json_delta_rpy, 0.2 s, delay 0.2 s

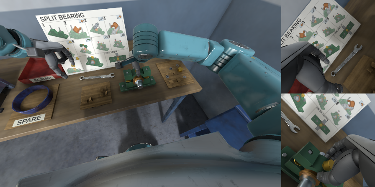R 498 -64 114, 1 -6 -100, 100 7 1, 34, tips 15 22 124, 21 72 125, 4 72 126. L 497 216 180, 0 0 -100, -98 21 0, 40, tips 16 -9 124, 15 -84 126, 6 -43 74. Base. Camera 156 -14 449, 52 -11 -85, -20 -98 0

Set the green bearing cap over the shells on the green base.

{"right": {"position": {"x": 0.4, "y": -0.1, "z": -4.6}, "grip": 0.20}}
